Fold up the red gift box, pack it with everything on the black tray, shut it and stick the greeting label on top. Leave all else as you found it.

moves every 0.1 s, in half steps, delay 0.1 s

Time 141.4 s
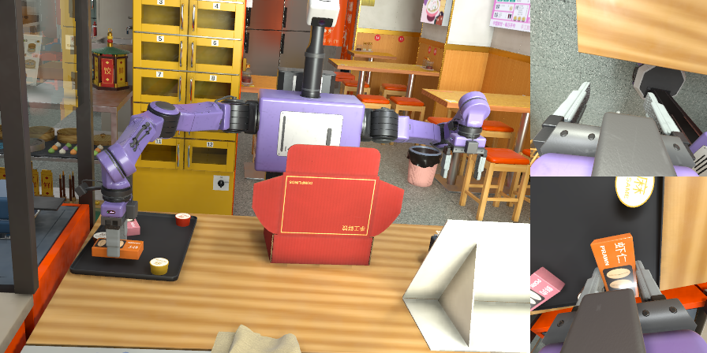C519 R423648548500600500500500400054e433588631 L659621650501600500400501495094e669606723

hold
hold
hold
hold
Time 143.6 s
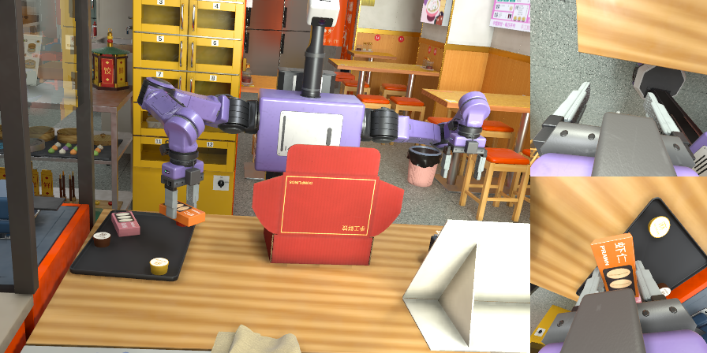C519 R461631565499600500430500428054e427573641 L659621650501600500400501495094e669606723

R567500532500546500500e506486499
R571498532500546500500
R575500532500546500500
R589500533500546498500
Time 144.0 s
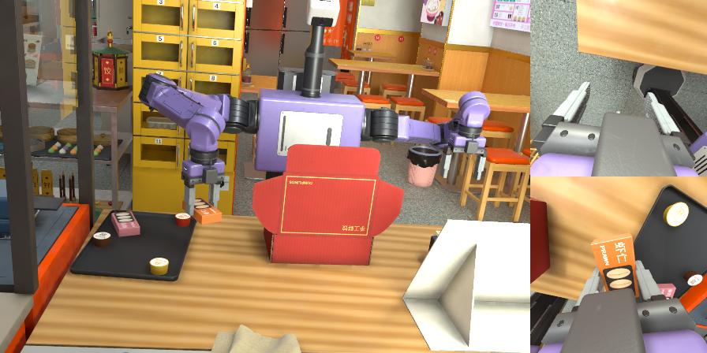C519 R473631570499600500413499450054e429570641 L659621650501600500400501495094e668606723

R601500532500546498500
R617498530500540500500e548468470
R629498527500532500500
R636500523500522500500
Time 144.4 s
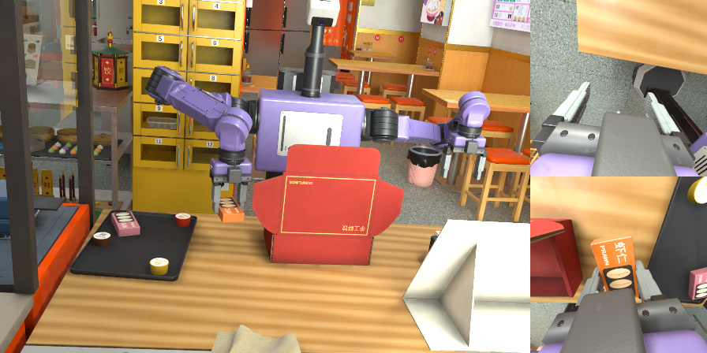C519 R492631575499600500404499473054e436564637 L659621650501600500400501495094e668606723

R638500520500516498500e581470457
R638500518500512498500e587476457
R638500516500512498500e591482460
R638500516500510498500e599484461
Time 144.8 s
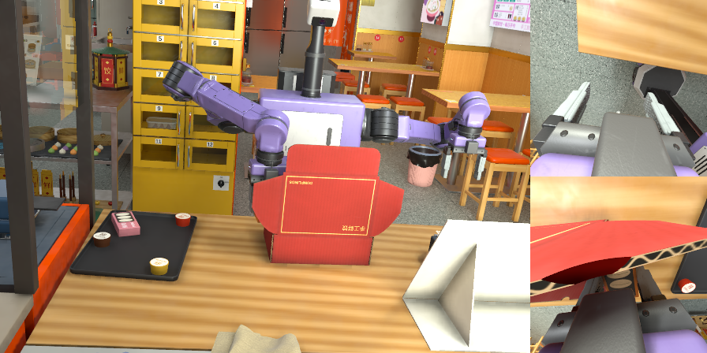C519 R516631579499600500402499482054e451559629 L659621650501600500400501495094e668606723

R638500516500510498500e604486467
R636502517500510498500e606492471
R628512515500510498500e602500475
R593544510e578518475
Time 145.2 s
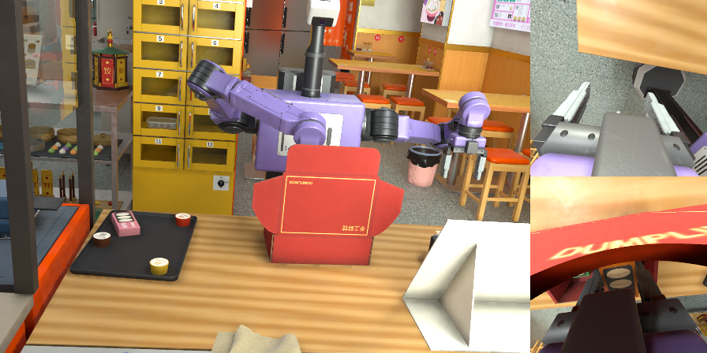C519 R539632581499600501401499488054e469558624 L660621650501600500400501495094e668606723

R555576505e548532476
R520594500e522542476
R504594500498500498500e510540479
R498584498e506538481
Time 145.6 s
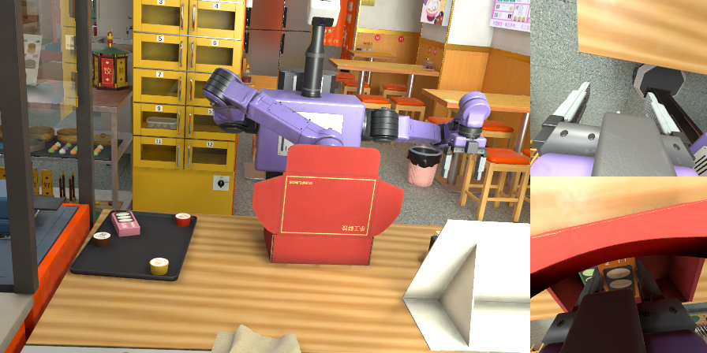C519 R546646582500600501401500490054e476563620 L659621650501600500400501495094e668606723

R498572500
R500548500
R498528500
R498512500500500500500
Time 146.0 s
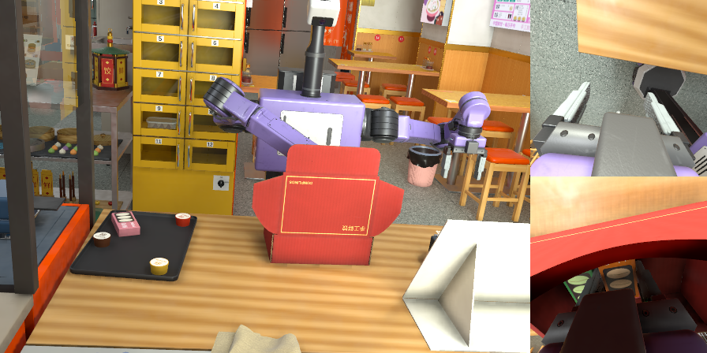C519 R546656582500600500401500490054e477568618 L660621650501600500400501495094e668606723

R498506500500500500514
R500502500500500500506
hold
hold
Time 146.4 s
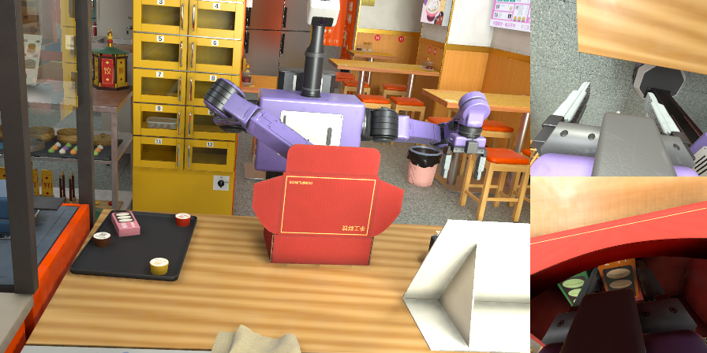C519 R546656582500600500401500490060e477568618 L659621650501600500400501495094e668606723

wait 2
R500454500
R500408500e488460519
R498372500e482446528
R488372503e476448528
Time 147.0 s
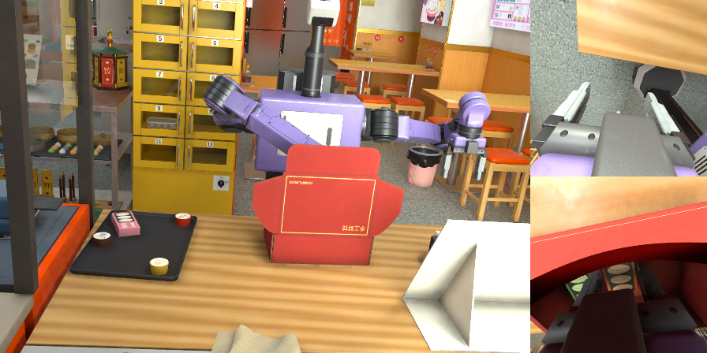C519 R546647582500600500401500490060e476563620 L659621650501600500400501495094e668606723

R450404504500496500500e450458528
R410444508502494500500e418474529
R378480510502492500500e392490533
R365498513502490500500e385502538
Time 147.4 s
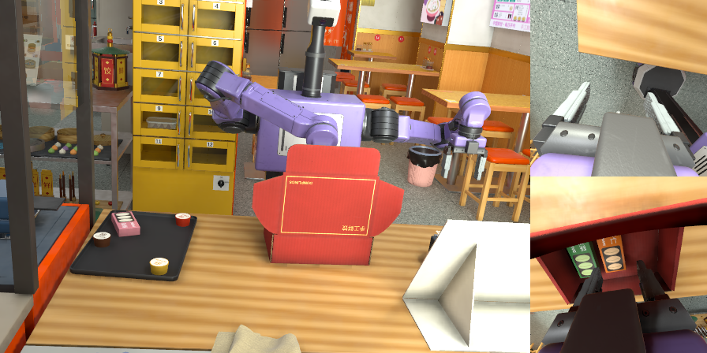C519 R537632583500600500401500487060e464557626 L660621650500600500400500495094e668606723

R361506514500490502500e383512542
R361508514500490502534e386520548
R361508514500490502500e390524555
R361508514502490502500e397530561
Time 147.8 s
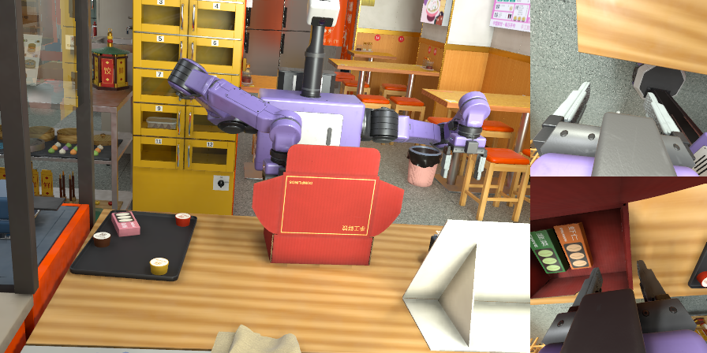C519 R513632585500600499402500482090e444560634 L660621650501600500400501495094e668606723

R361510516502490502500e401536567
R361510516502490502500e408542570
R361510514502490502500e412548574
R361508514500490502500e420552577
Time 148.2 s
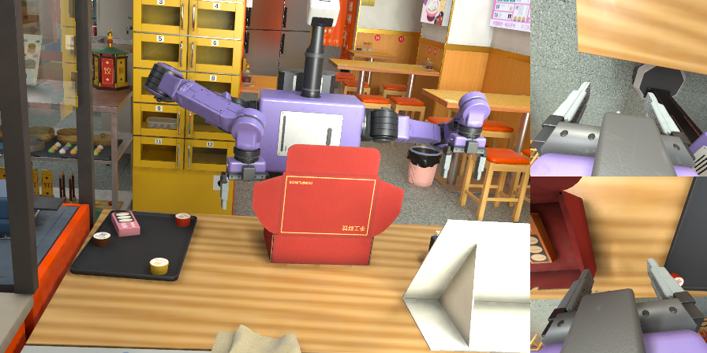C519 R490634587500600500403500476094e427566646 L659621650501600500400501495094e668606723

R361508514500490502500e428558578
R361510514500488502500e438562577
R361510514502490502500e448566573
R361510514502490502500
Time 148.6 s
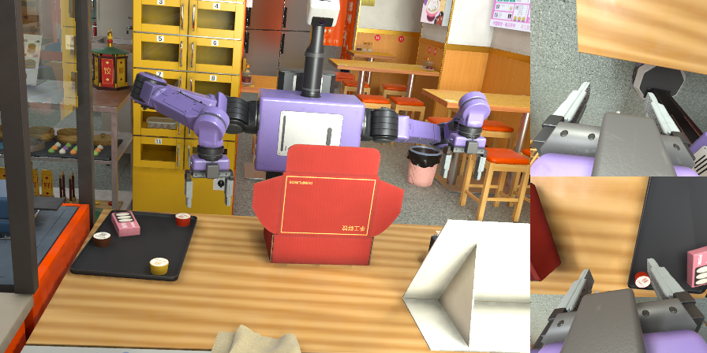C519 R467635590501600499405500470094e415577659 L659621650501600500400501495094e668606723

R361510514502490502500
R361510514500490502500
R361510516500490502500
R361508516500490502500
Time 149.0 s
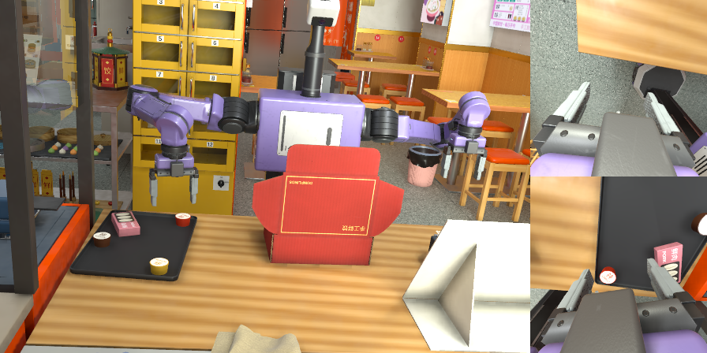C519 R443636592501600500407501464094e410588670 L659621650501600500400501495094e668606723

R359510516502490502500
R367508513502490502500
R405508510
hold
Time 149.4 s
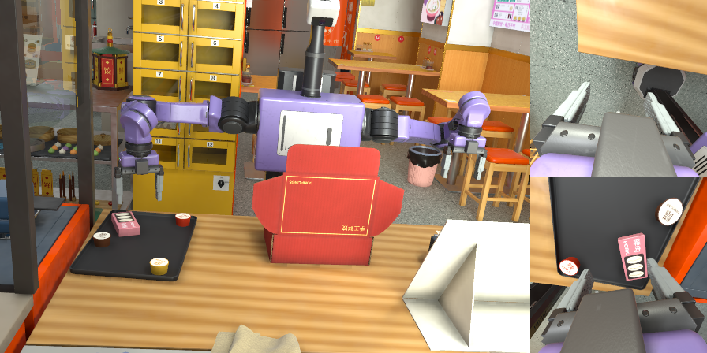C519 R420637594501600500409501459094e409595677 L659621650501600500400501495094e668606723

hold
R496500500
R498500500500500502500
hold
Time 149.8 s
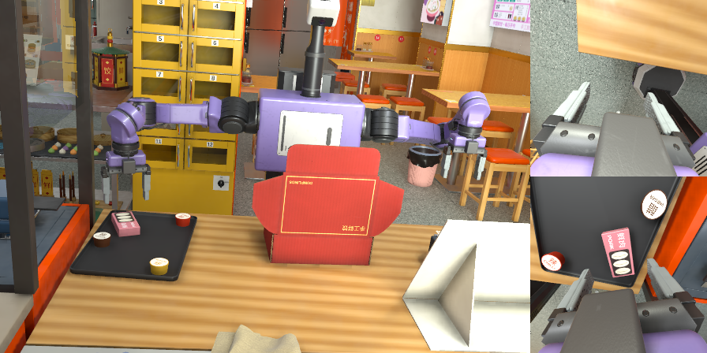C519 R417638594500600500409500458094e409596677 L660621650501600500400501495094e668606723

R496518500500500502486
R494552501
R494582501500498500500
R494598501
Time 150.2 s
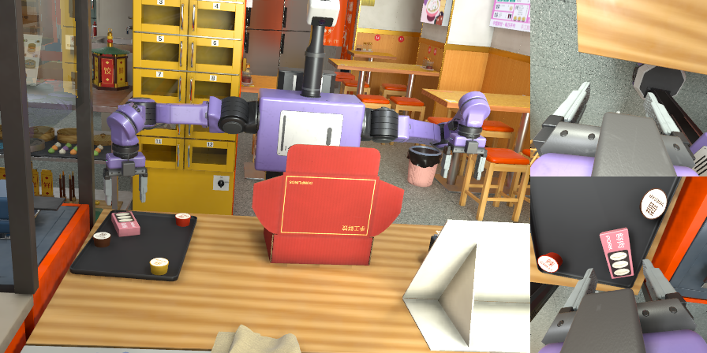C519 R416642594499600500409500458080e409597677 L660621650501600500400501495094e668606723

R496584500
R498552500
R500524500
R502508500
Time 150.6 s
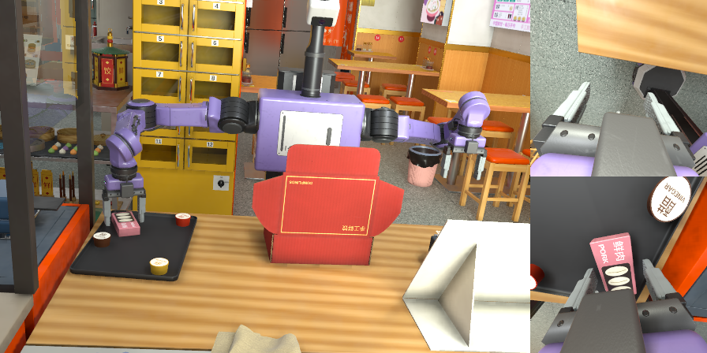C519 R415655594500600501410500457080e409598678 L659621650501600500400501495094e668606723

R500506500
R500502500
hold
hold
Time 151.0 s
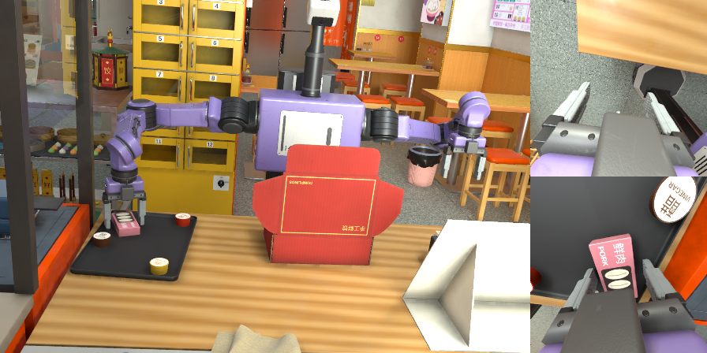C519 R415656594500600500410500457080e409598678 L659621650501600500400501495094e668606723

R500500500500500500468
R500500500
hold
hold
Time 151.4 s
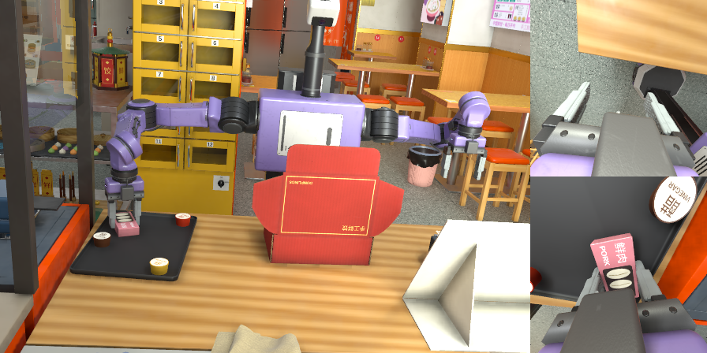C519 R415656594500600500410500457054e409598678 L659621650501600500400501495094e668606723

R500480500
R500442500500500500493
R500428500500500500504
R502444500
hold
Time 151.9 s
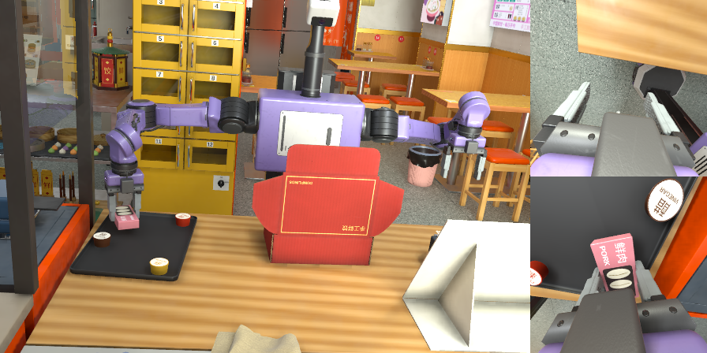C519 R415648594500600500410500457054e409597678 L659621650501600500400501495094e668606723

hold
hold
hold
hold
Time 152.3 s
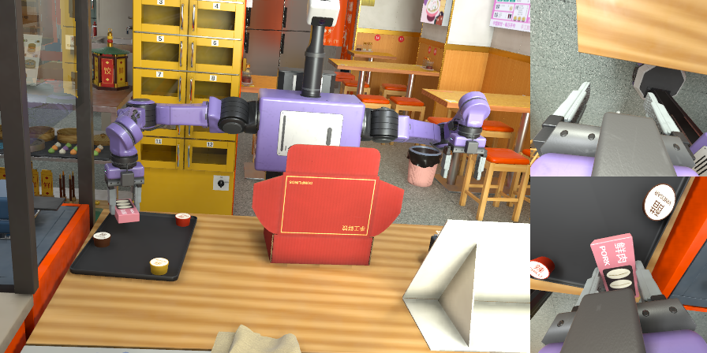C519 R416646594500600500410500457054e409597678 L659621650501600500400501495094e668606723

hold
R522458498
R548422496500502500500
R582408491500504500500
R607426489500506500500
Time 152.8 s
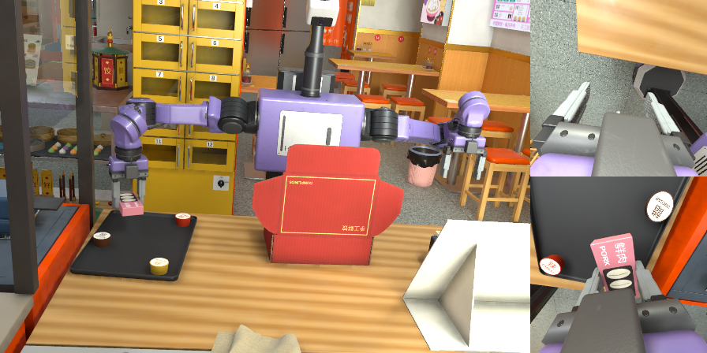C519 R422637594500600500409500458054e409594676 L659621650501600500400501495094e668606723

R627456485500510500500
R637480484500512500500
R641496484500512498500
R641500484500512498500
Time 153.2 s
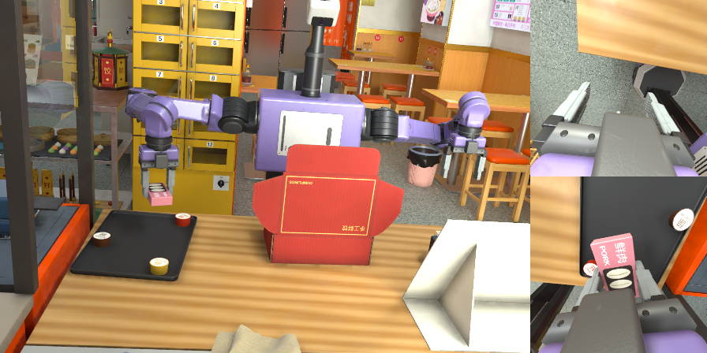C519 R444631591499600500407499464054e411584668 L659621650501600500400501495094e668606723

R643500484500512498500
R643500484500512498500e546436426
R643500484500514498500e554440423
R643502484500514498500e563444420
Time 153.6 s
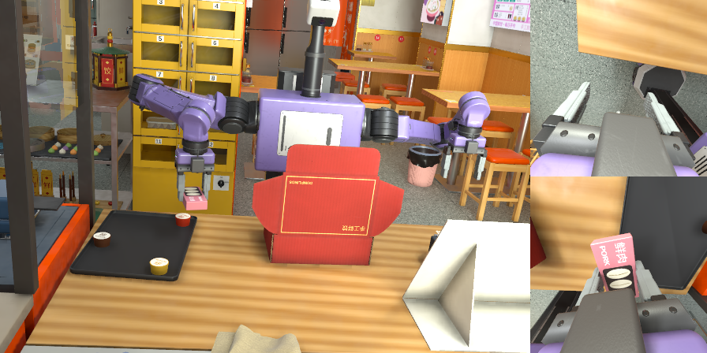C519 R468631588499600500404499471054e419572655 L659621650501600500400501495094e668606723

R643502484500514498500e573446419
R645500484500512498500e582450421
R645500482498512498500e590454424
R643500482498512498500e596460428
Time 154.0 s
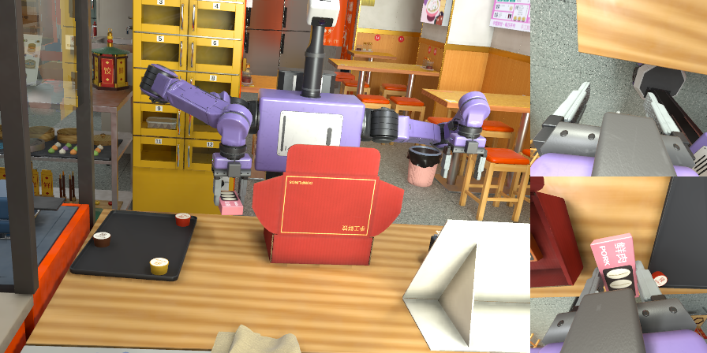C519 R492631585499600501402499478054e432563641 L659621650501600500400501495094e668606723

R643502482498514498500e603468433
R643502484500514498500e607476437
R643504484500512498500e614484442
R635512483500512498500e610492449
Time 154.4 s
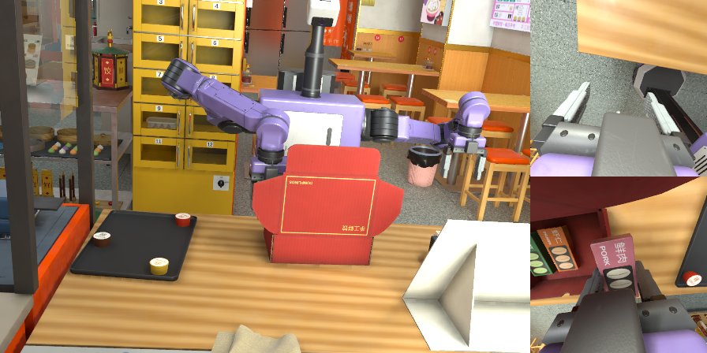C519 R516632582498600501401499486054e451558630 L659621650501600500400501495094e668606723

R597542488e581510459
R553576491498506498500e545528466
R516594497e516540473
R496596498
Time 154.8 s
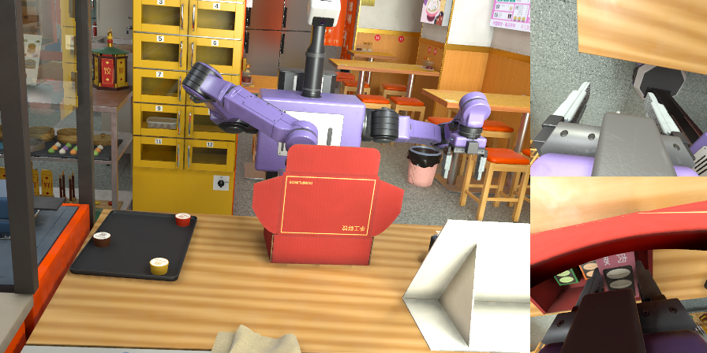C519 R529642581499600501401499490054e462561624 L660621650501600500400501495094e668606723

R492588499
R492574499
R496550500
R496526500
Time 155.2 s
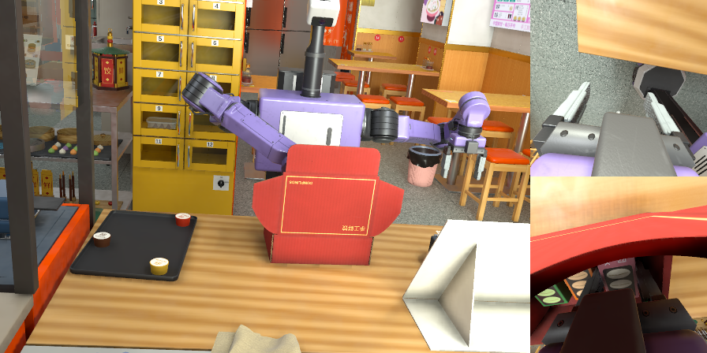C519 R528655580499600500401499490054e462567621 L660621650501600500400501495094e668606723

R498512500
R498506500500500500514
R500504500500500500506
hold
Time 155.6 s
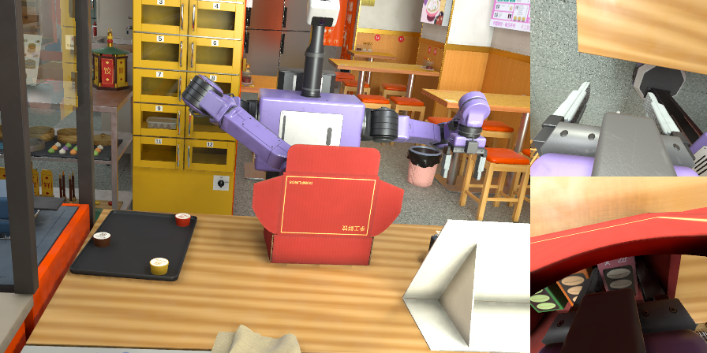C519 R527656581499600500401499490060e462567621 L659621650501600500400501495094e668606723

hold
hold
hold
R502454500e493486509
R506410499e490466519
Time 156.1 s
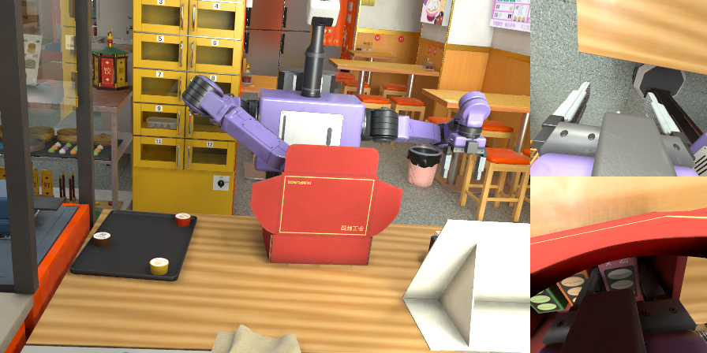C519 R527657581499600500401499490060e462567621 L659621650501600500400501495094e668606723

R506374501e490450527
R499374506e489446531
R463406517e461458539
R422444529e428476546
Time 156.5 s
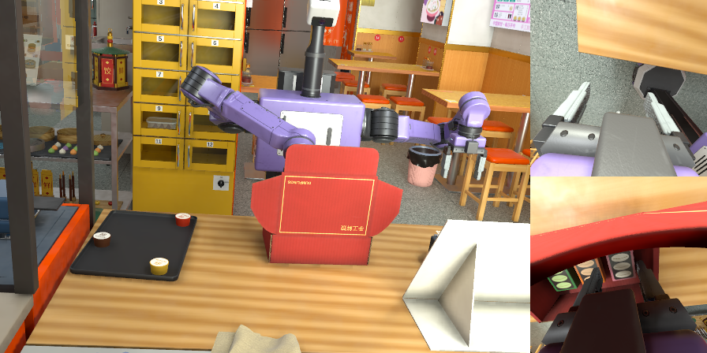C519 R528637581500600500401500490060e459559626 L660621650501600500400501495094e668606723

R389482540e400494555
R375500545e391508561
R372510547e389518568
R374512547502500500534e392528573
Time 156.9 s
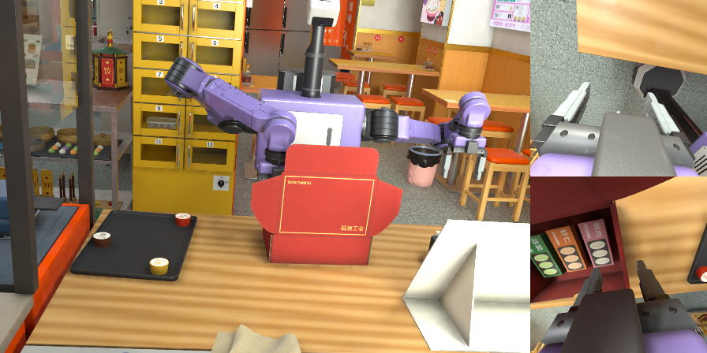C519 R510633587500600499401500490060e441559636 L659621650501600500400501495094e668606723

R374512547e396536581
R372512547e401548587
R372514547e405564592
R372514547
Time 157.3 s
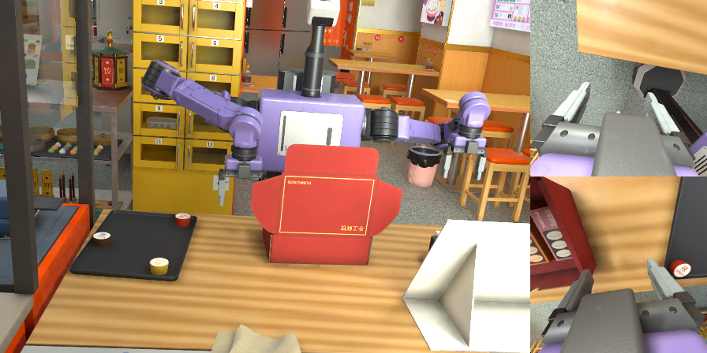C519 R488635595501600499401501490094e423567651 L659621650501600500400501495094e668606723

R372514547
R372512549
R374512549
R381514546
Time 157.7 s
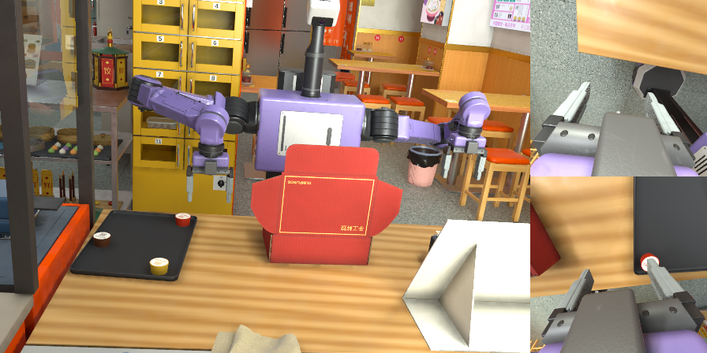C519 R466636603501600499401501490094e411585670 L659621650500600500400501495094e668606723

R416512531
R455508516
hold
hold
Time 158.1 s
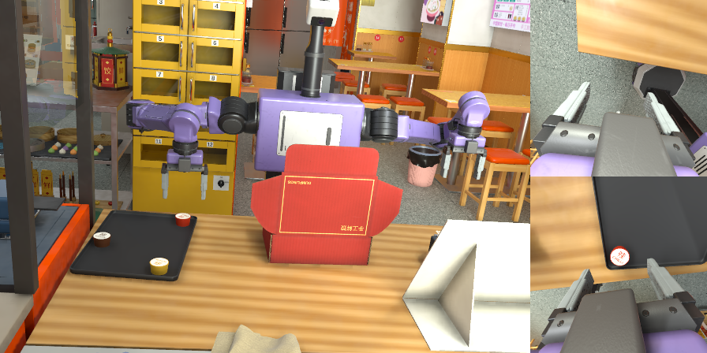C519 R453638608501600500401501490094e409598678 L659621650501600500400501495094e668606723

hold
hold
R500534502500500500474
R500566502
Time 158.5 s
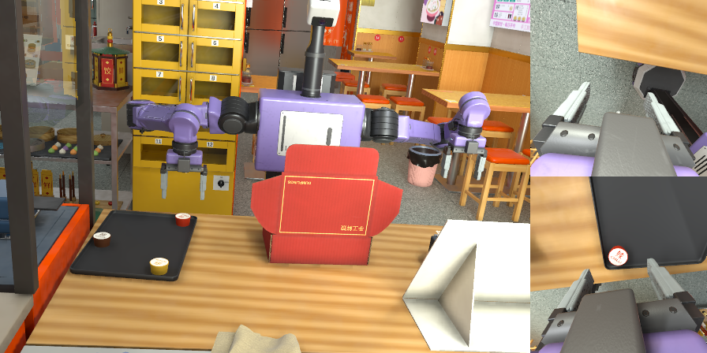C519 R453638608500600500401500490094e409598677 L659621650501600500400501495094e668606723

R500590502
R500588500
R500564500
R500534500
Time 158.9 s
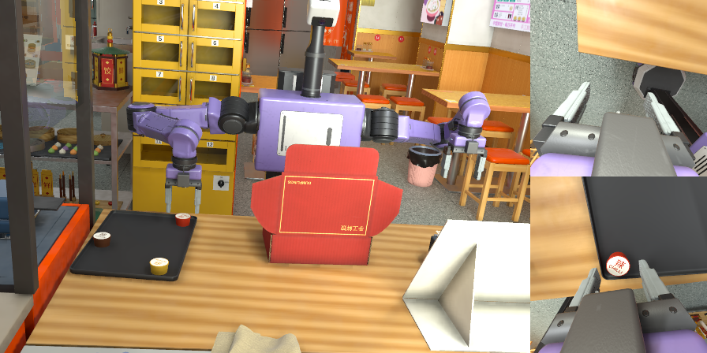C519 R453652608500600501401500490068e409601679 L659621650501600500400501495094e668606723

R500514500
R500506500
hold
hold
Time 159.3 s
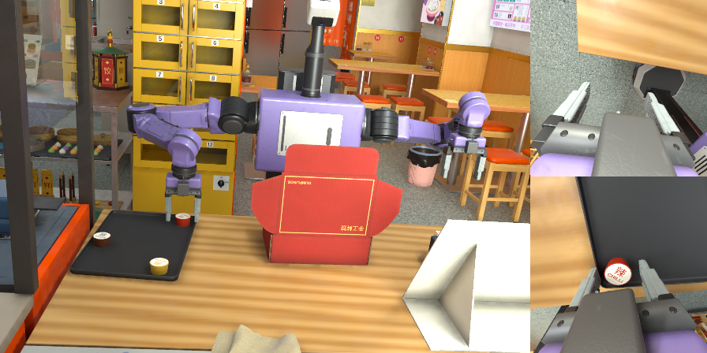C519 R453655608500600500401500490068e409601679 L659621650501600500400501495094e668606723

hold
R500500500500500502468
hold
hold
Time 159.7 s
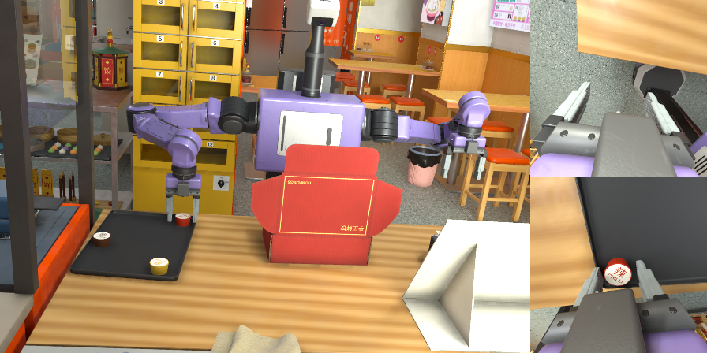C519 R453655608499600500401499490042e409601679 L659621650501600500400501495094e668606723

hold
R500480500
R500442500500500500493
R502428500500500498504
